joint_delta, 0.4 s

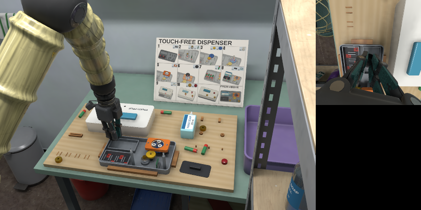R joints 153 32 -8 117 -42 -36 -52, 605 -452 101, 0 1 -100, 90 -44 0, 13. Torso joints 596. Base. Camera -253 -736 866, 80 10 -59, 6 -99 -8

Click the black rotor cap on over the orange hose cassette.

R560557415447499444458487 B500500500
